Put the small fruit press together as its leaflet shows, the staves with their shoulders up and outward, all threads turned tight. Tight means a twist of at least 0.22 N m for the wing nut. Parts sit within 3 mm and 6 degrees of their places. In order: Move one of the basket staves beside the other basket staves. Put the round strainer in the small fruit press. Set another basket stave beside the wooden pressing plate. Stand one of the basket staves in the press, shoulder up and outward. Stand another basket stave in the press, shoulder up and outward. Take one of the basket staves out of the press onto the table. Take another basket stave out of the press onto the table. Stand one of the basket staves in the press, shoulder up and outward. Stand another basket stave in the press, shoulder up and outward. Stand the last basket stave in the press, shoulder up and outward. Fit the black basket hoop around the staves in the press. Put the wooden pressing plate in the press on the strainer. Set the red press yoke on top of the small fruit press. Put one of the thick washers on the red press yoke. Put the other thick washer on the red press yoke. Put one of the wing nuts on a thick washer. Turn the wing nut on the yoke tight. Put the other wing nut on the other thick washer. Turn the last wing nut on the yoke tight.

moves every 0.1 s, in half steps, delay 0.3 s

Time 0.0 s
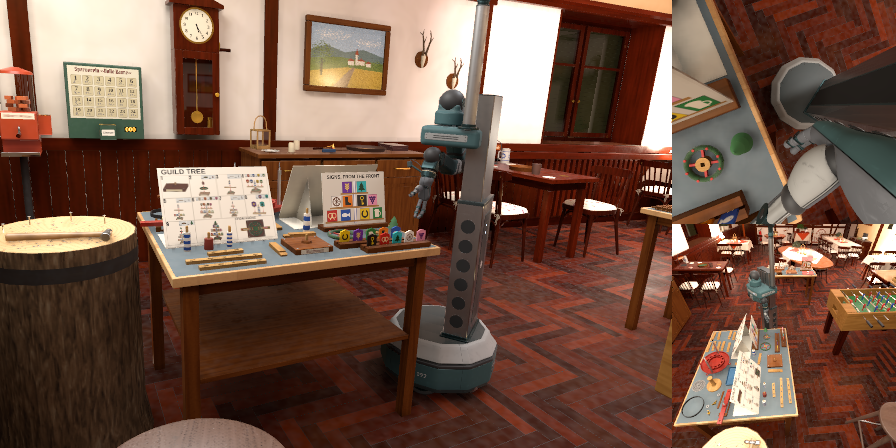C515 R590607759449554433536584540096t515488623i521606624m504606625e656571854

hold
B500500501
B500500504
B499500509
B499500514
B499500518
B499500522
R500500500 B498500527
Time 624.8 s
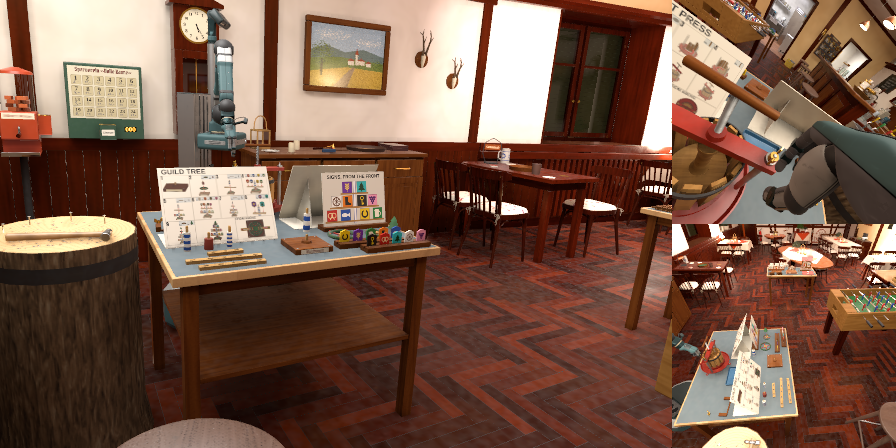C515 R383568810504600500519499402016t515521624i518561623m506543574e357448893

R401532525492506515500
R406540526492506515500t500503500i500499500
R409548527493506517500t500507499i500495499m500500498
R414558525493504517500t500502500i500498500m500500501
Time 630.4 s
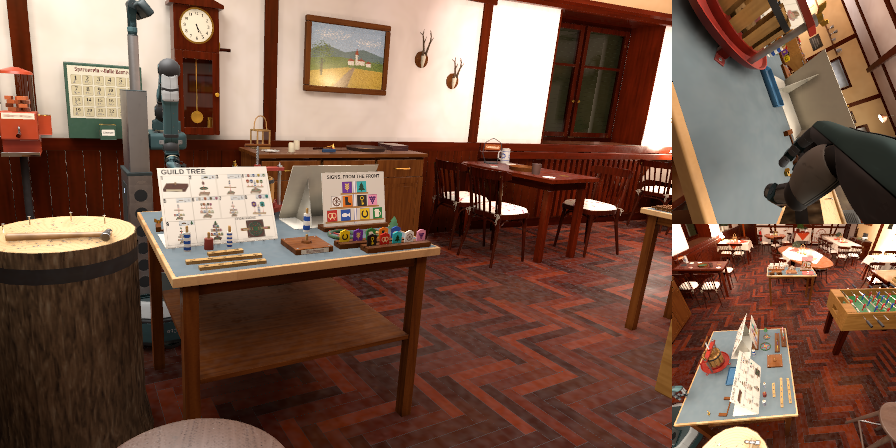C515 R318613798482592464571487431016t515525625i515569625m506543574e305479828

hold
hold
hold
hold
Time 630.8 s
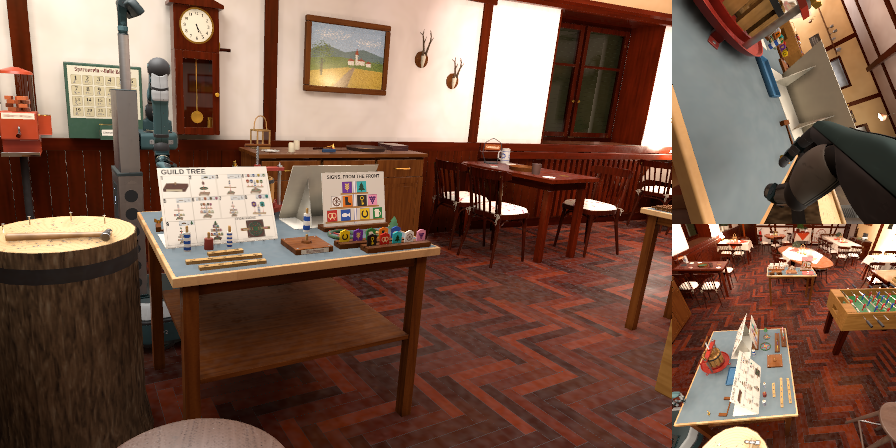C515 R312613795482592464571487431016t515525625i515569625m506543574e301479826

R508506471503500501500
R520512441505502502500
R526518418508502503500
R528518408508502503500
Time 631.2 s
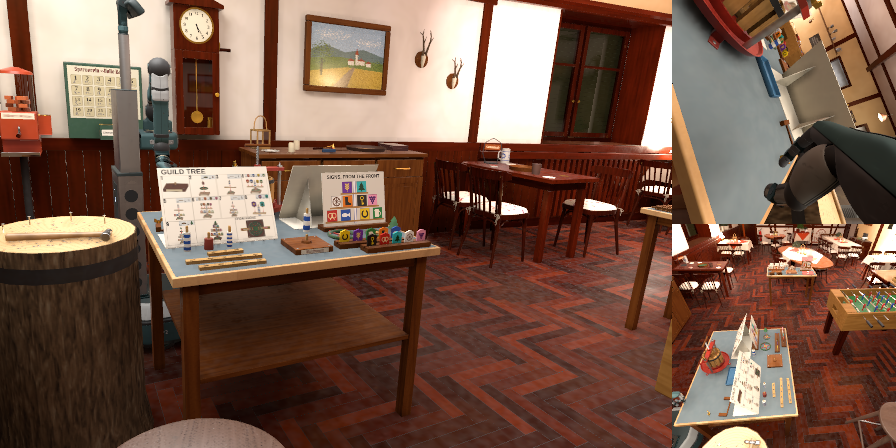C515 R312613794482592464571487431016t515525625i515569625m506543574e301479826

R529518405508502503500
R530520403508502503500
R530520403508502503500
R528518408508502503500
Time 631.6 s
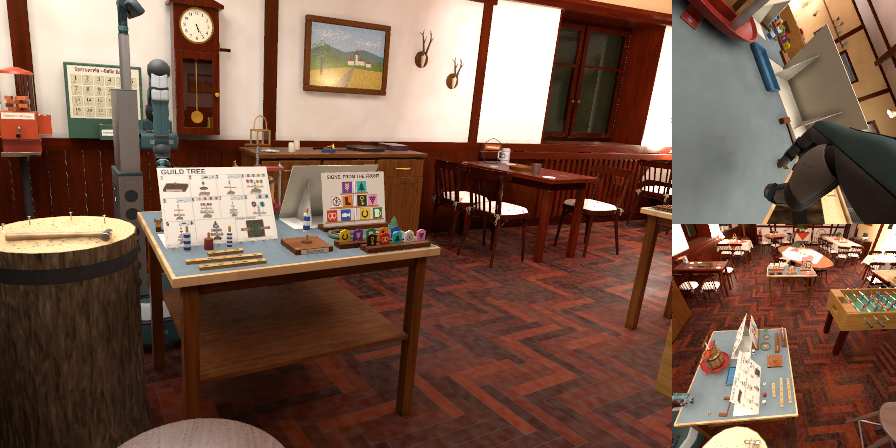C515 R318617777480593470571492430016t515525625i515569625m506543574e301482823

R522514427505502502500
R515508448503502501500
R509504469
R505504484500500500500
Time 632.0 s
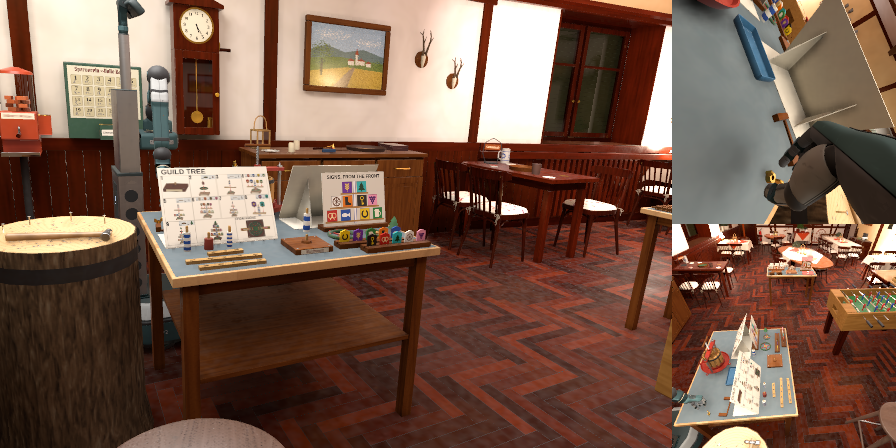C515 R324621757477594476570499428016t515525625i515569625m506543574e302490819

R503502492
R503500496500500500500
hold
R500500500
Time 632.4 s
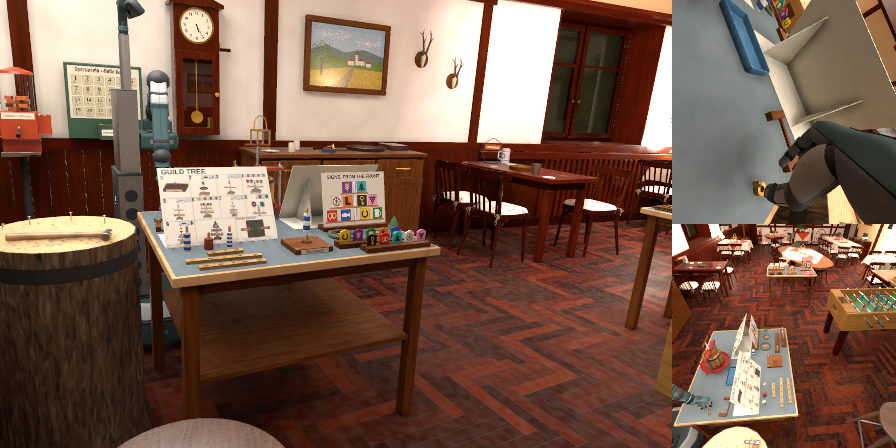C515 R326623751477595477569500428016t515525625i515569625m506543574e302493818

hold
hold
hold
hold
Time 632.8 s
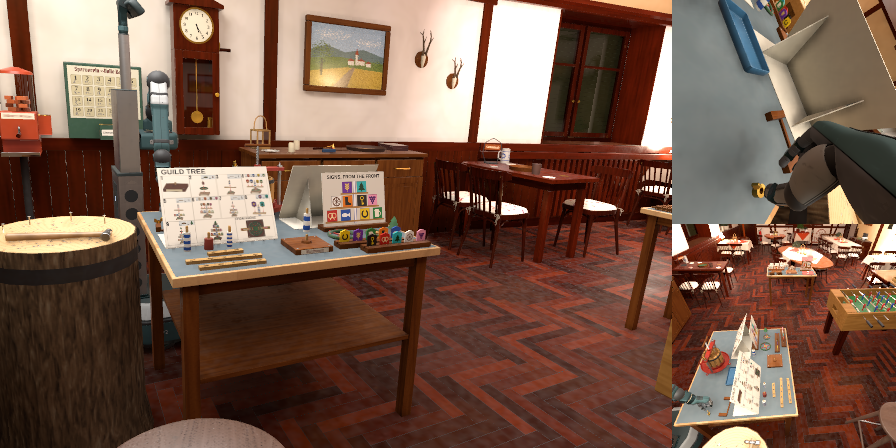C515 R326623750477595477569500428016t515525625i515569625m506543574e302493818

hold
R501500502
hold
hold
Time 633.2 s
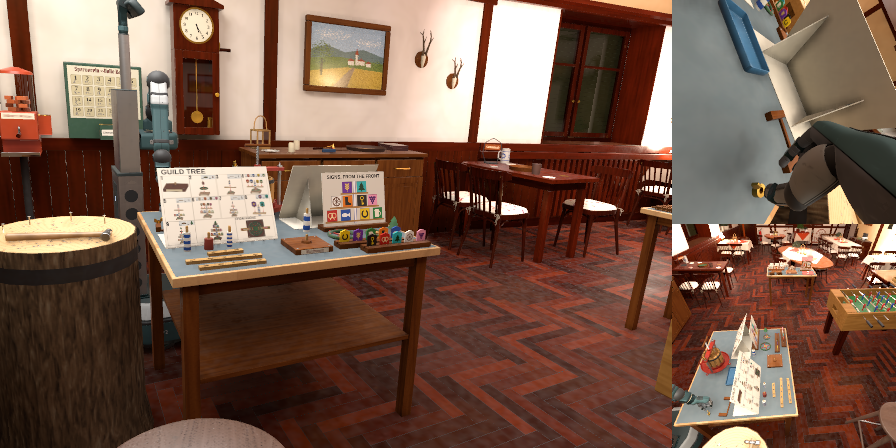C515 R326623750477595477569500428016t515525625i515569625m506543574e302493818

hold
R494500496504508496500
R488500493506516490500
R482498491509522487500
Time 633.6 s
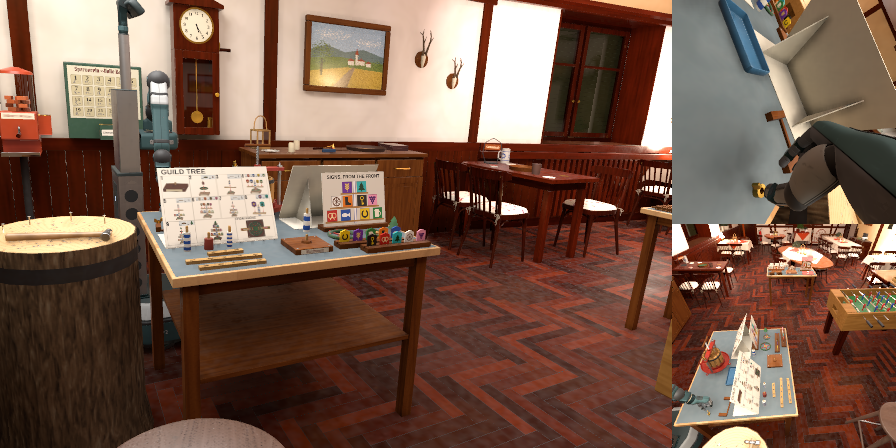C515 R326623750477595477569500428016t515525625i515569625m506543574e302493818

R480498492511524486500
R481498494508520489500
R487500495505514493500
R492500497504510496500
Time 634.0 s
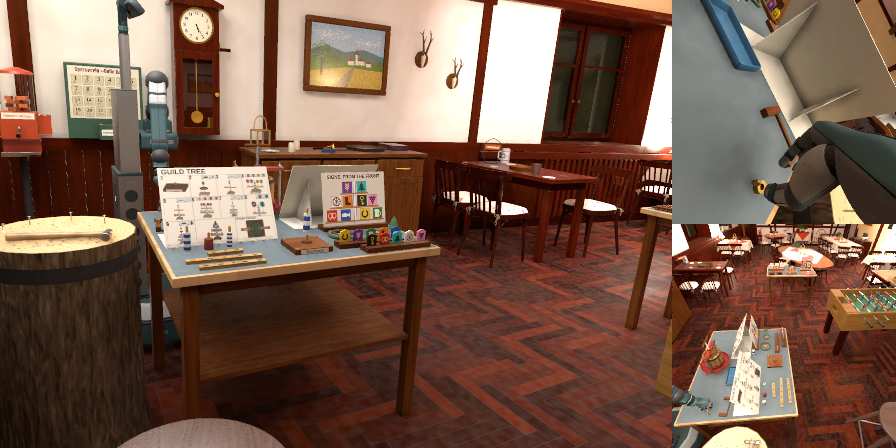C515 R324623749481597486560500420016t515525625i515569625m506543574e300493817

hold
R497498499499502498500
hold
R500500500500500500500
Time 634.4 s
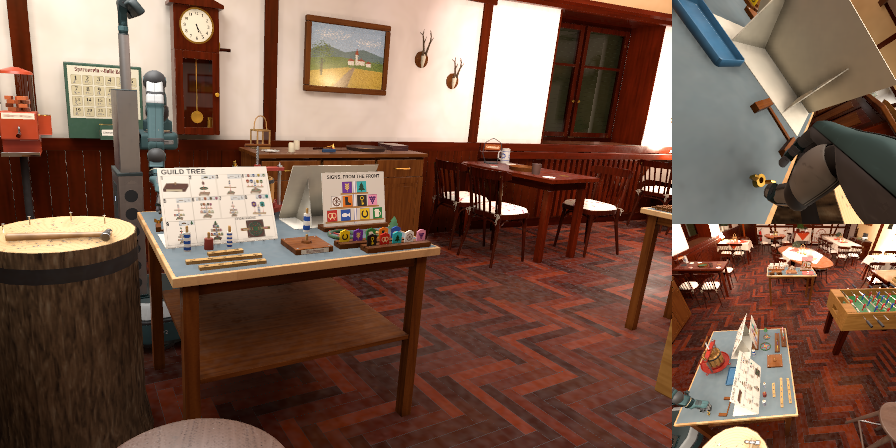C515 R322623749485599492551500414016t515525625i515569625m506543574e298493817

hold
hold
hold
R500514500
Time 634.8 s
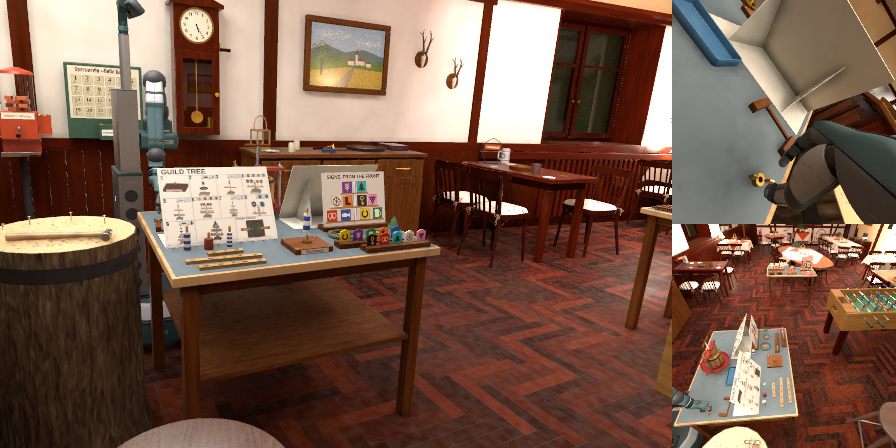C515 R321622748485599491551500414016t515525625i515569625m506543574e298493817

R500530500
R500538500
R499538498
R498534501
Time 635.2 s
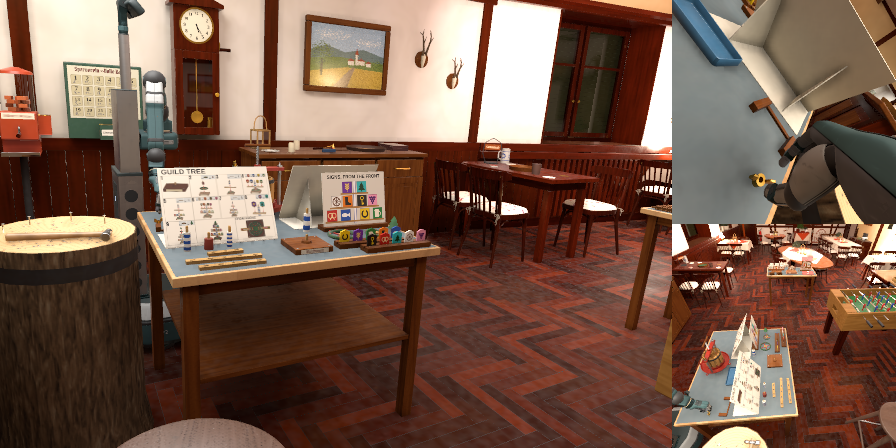C515 R321625748485599491551500414016t515525625i515569625m506543574e299495815

R500528500
R500516500
R500506500
hold
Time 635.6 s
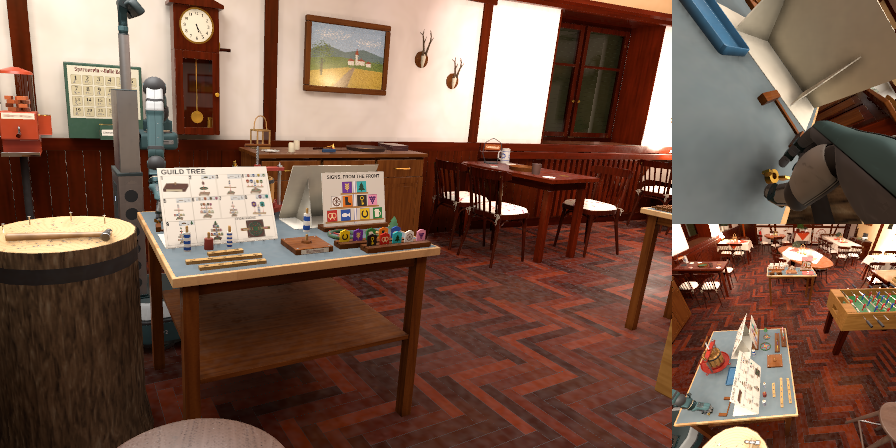C515 R321632748485599492551500414016t515525625i515569625m506543574e299502813

Rt500506500i500496501
hold
Ri500496500
Rt500505500i501493500
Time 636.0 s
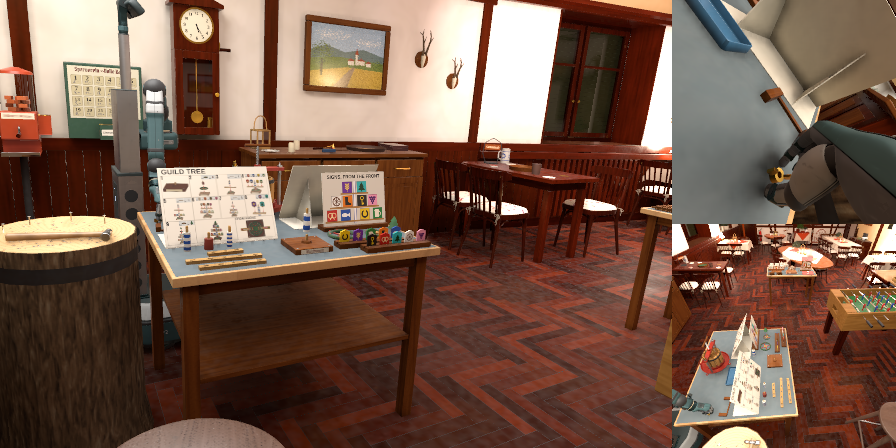C515 R321633748485599491551500414016t515525625i515569625m506543574e299502813

R499504503t500505500i501492500
hold
Rt500505500i501491499
Rt500502499i501494498
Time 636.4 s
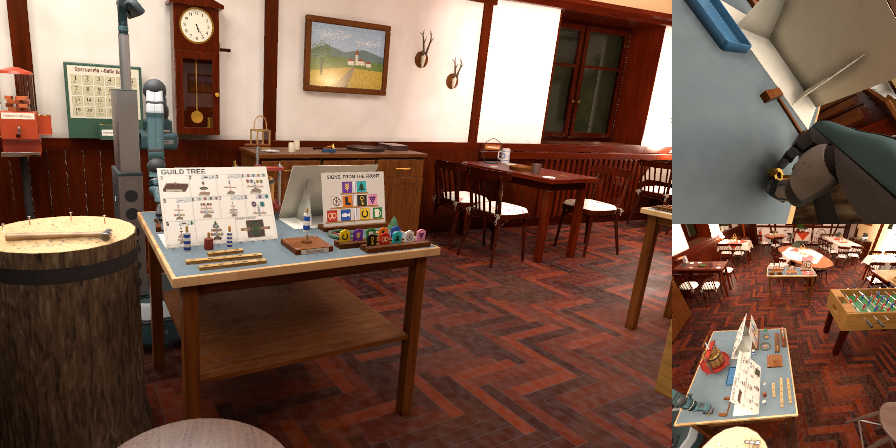C515 R321633748485599491551500414008t515531625i515565626m506543574e299502813

Rt500506498i501490497m500500499
Rt501510497i502487496m500500497
R499490503t501512496i502487496
R499466503m500500497
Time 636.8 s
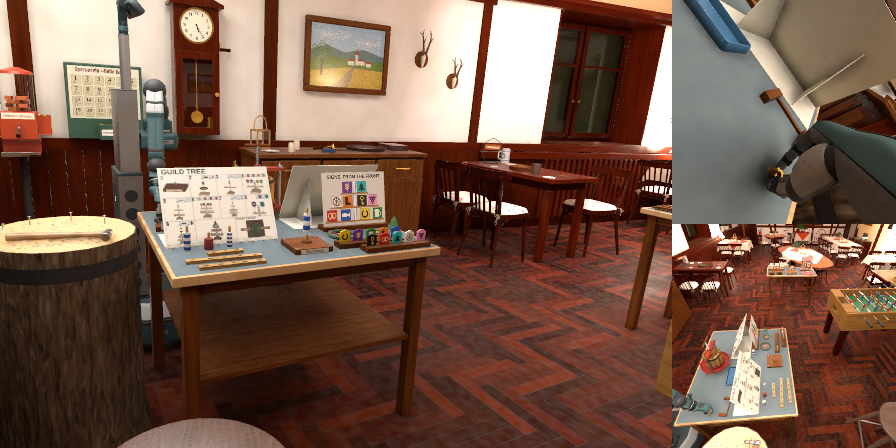C515 R322633748486599491551499414004t515533625i515561626m506543575e299502813

R506442504t501510497i502490497m500500497
R518428509500496500500t500506498i501493498m500500497
R535422516500492500500i501494498m500500497
R550418524500490500500m500500497
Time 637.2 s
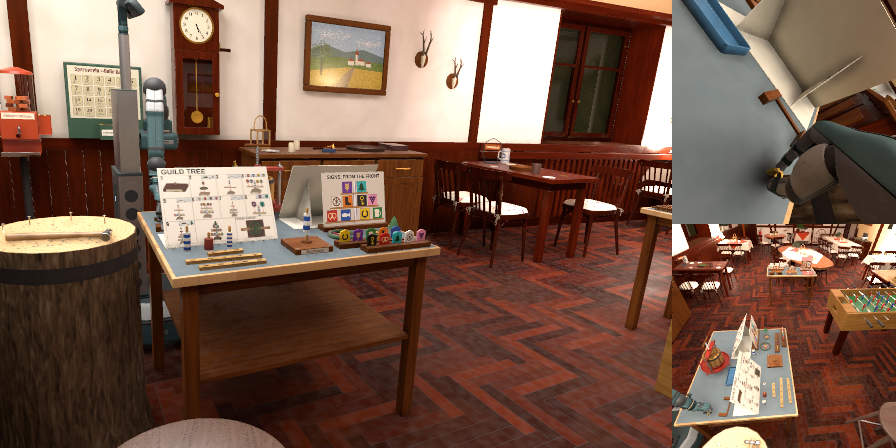C515 R322629748485599491551500414003t515533624i516560626m506543571e299496815

R557414530502488499500t501509498i501493498m500500497
R560412531503488501500t501510498i501491498m500500497
R559414533503488501500t501510497i501490497m500500497
R558416536500488500500t501511497i501488496
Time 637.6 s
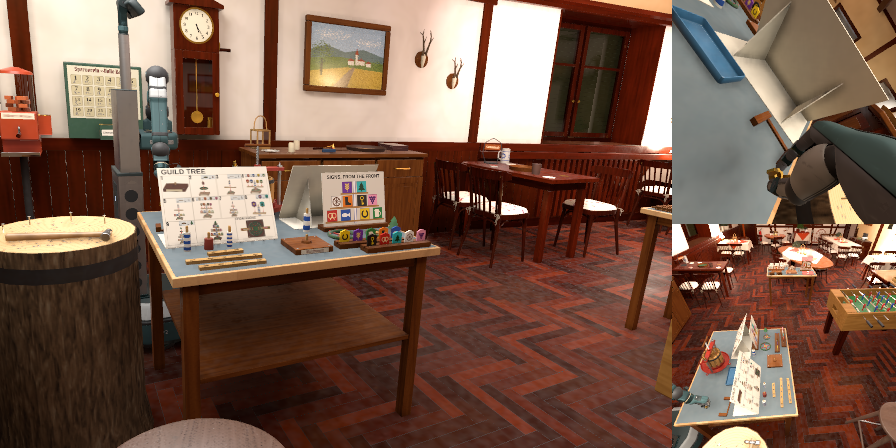C515 R330612753486599490556499417004t515533624i516560626m506544568e301482824

R558414536500486500500t501512497i502487496m500501498
R559414538500486500500i502488496m500501498
R559414538502488499500t501512496
R559416538502488499500
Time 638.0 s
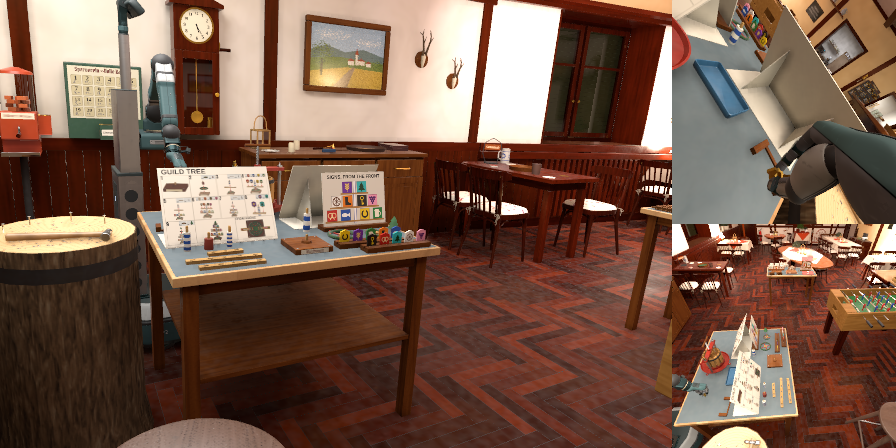C515 R342593760487599489564499423003t515533624i515560626m506544565e303470835

R563420538500486500500
R572426538500484500500t501510497i501490497
R580434536501484502500t501509497i501491497
R587442533503484501500i502490497
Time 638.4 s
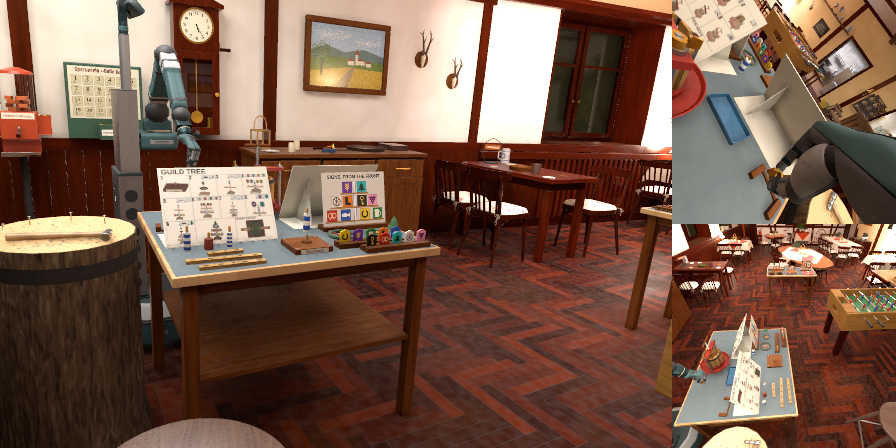C515 R354575768488599488571499429004t515533624i516560626m506545563e303460847

R596452531500482500500i501491497
R600464531500482500500t501509498i501492498
R604472534500482500500t501506499i501494499m500500501
R604476535499484498500t501507498i501494498m500500502
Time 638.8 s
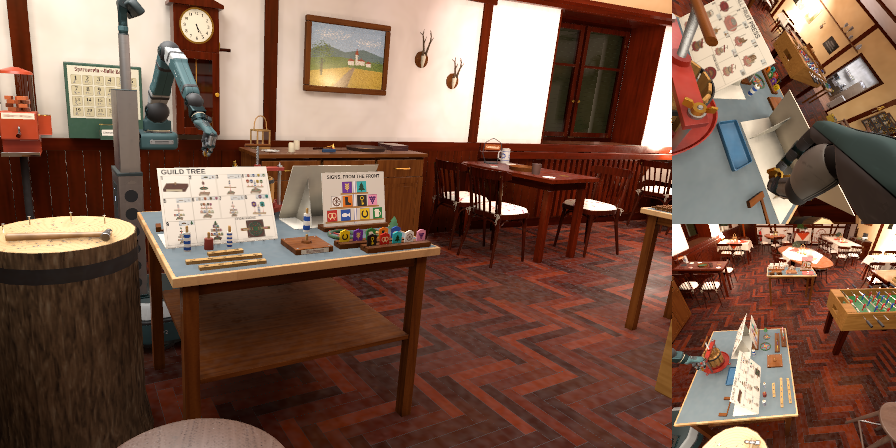C515 R371561775489599487579500439004t515533624i516560626m506545563e306458853

R603480541499484498500t501506499m500499503
R600480549500482500500t501507498i501492497
R595480556500482500500t501506498i501493498m500500501
R590480560499484498500
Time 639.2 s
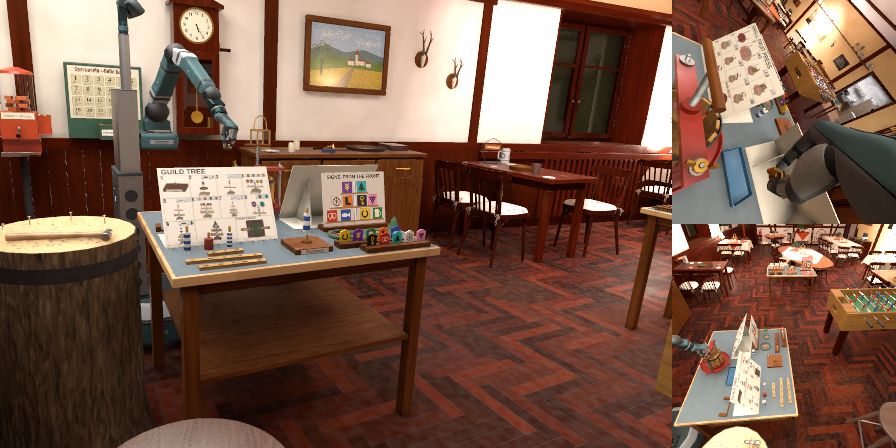C515 R392555782491599485586500450004t515533624i516560626m507545564e314462855

R585478568499484498500
R577478576500482500500m500500501
R574482582500482500500
R570486588500482500500t500506499
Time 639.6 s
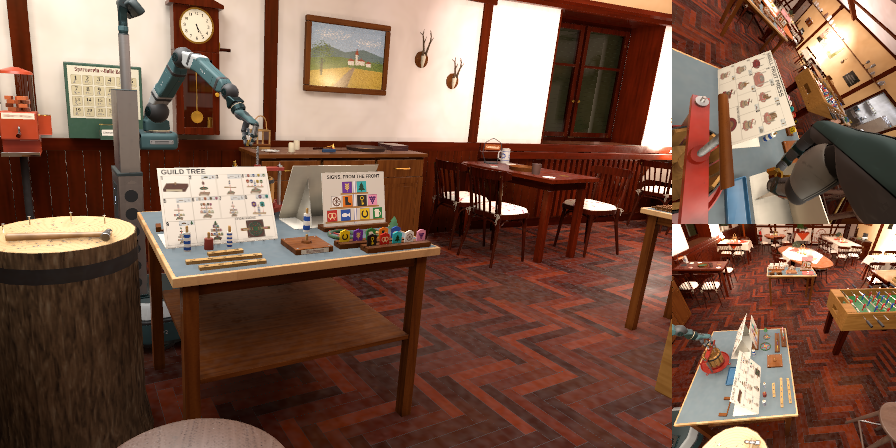C515 R412551794493599484592500461004t516533624i516560626m507544566e321465858

R563502587500484500500
R554528583500484500500
R543558568499488498500
R527582545501492497500
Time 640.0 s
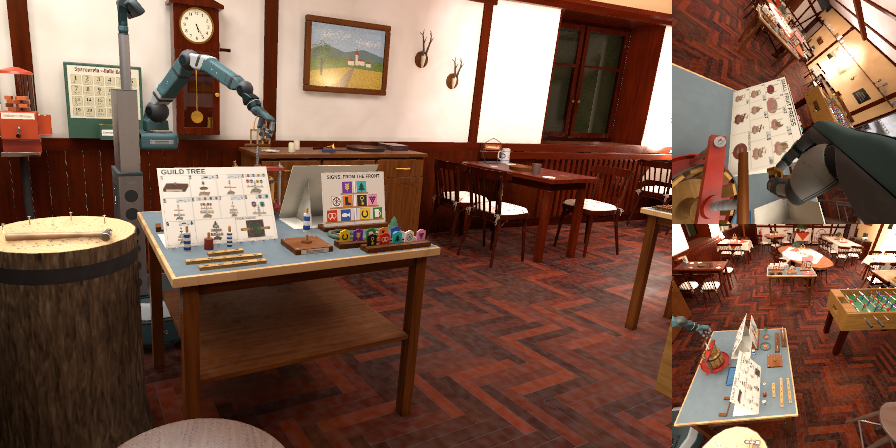C515 R427547812495599483597500475004t516533624i516560626m507544566e327467864

R513580522t501508498i501493498
R505558511t501509498i501492498m500500499
R500536504500500500500t501507498i501494498
R499518503t500506498
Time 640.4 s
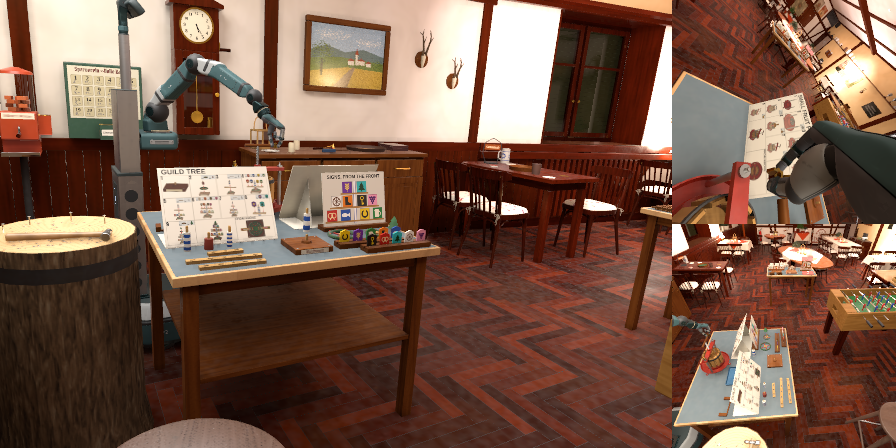C515 R434561824497599483598500482004t516533625i516560626m507544566e333472865

R500508500i501493498m500500501
hold
R500500500
hold
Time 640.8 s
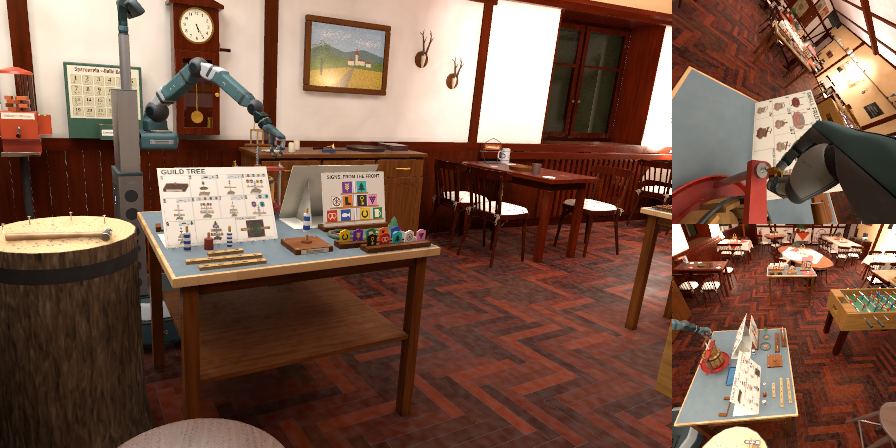C515 R434568825497599483598500482004t516533624i516561626m507544566e335474865

hold
hold
R500500500
hold
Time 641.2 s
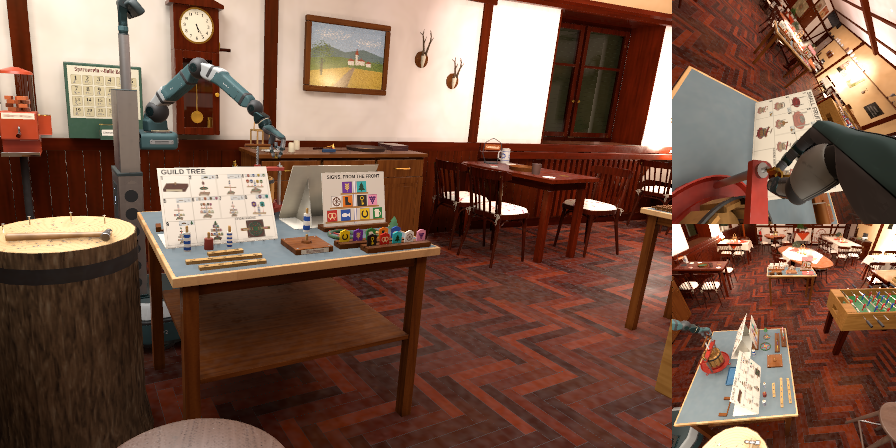C515 R435568825497599483598500482004t516533624i516561626m507544567e335474865

hold
R509508500
R516518501500498500500
R519520502
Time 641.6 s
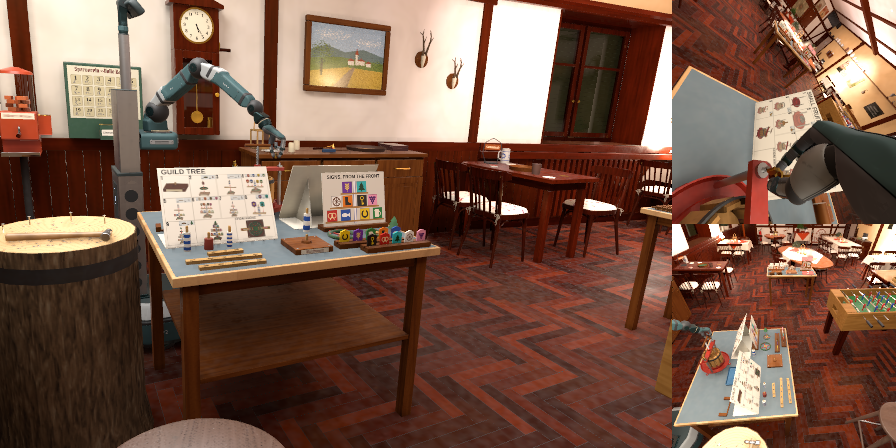C515 R435568825497599483598500482004t516533624i516561626m507544567e335474865

R516516501
R509510500
hold
hold
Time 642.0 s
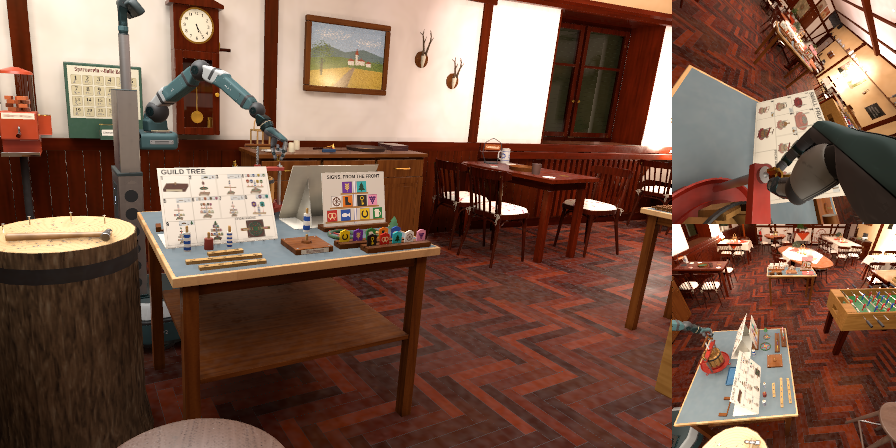C515 R438571825497599484599500483004t516533624i516561626m507544567e338478864

hold
hold
R498502501
R497502499
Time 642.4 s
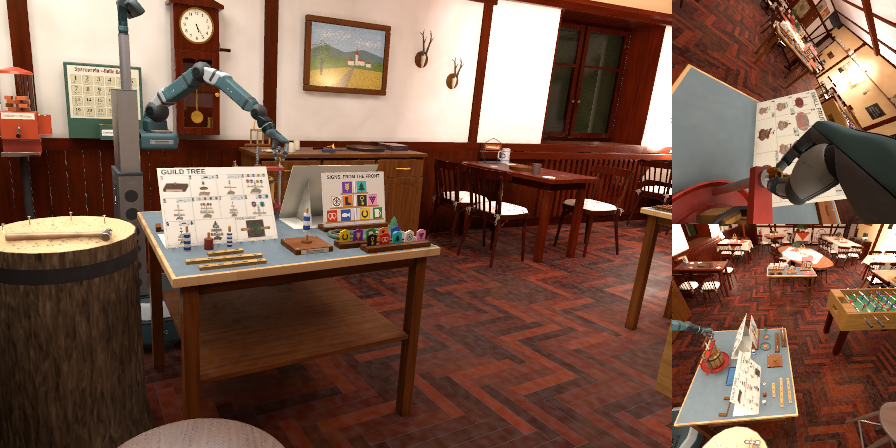C515 R439572825497599484599500483004t516533624i516561626m507544567e339479864

R499502498
R501502497
R503502496
R504502498
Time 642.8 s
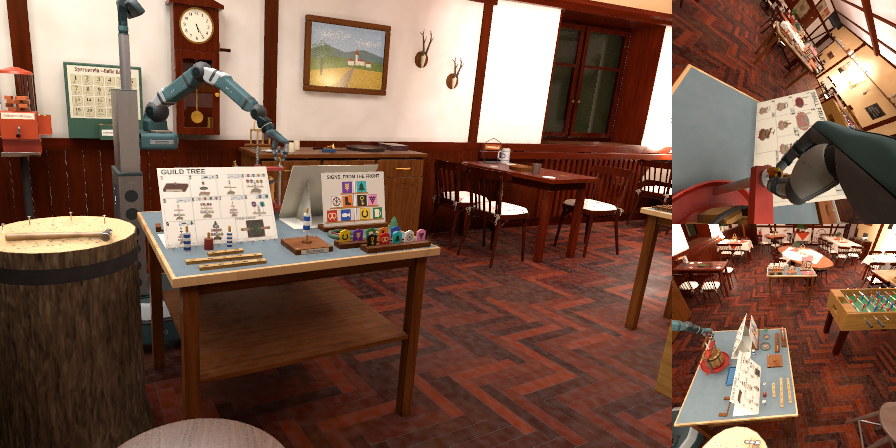C515 R438573825497599483599500483004t516533624i516561626m507544567e339479864

R504502503
hold
R500500504
R497502504
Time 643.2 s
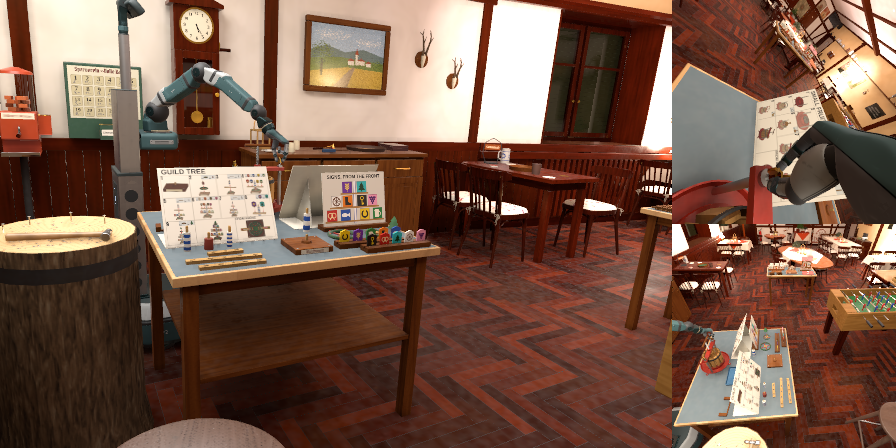C515 R439573824497599484599500483004t516533624i516560626m507544567e339479864

R496502502
R496502500
R499502498
R499504498
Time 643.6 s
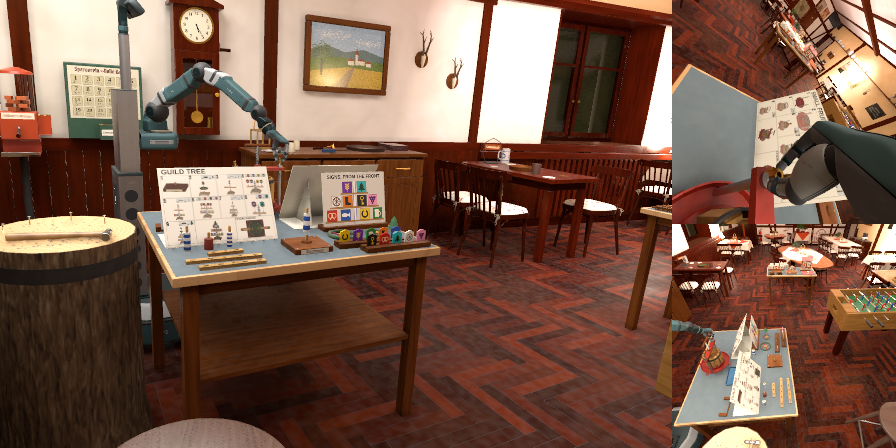C515 R439574825497599484599500483004t515533624i516561626m507544567e339479864

R500504500
R500504500
R500506500t502506499
hold
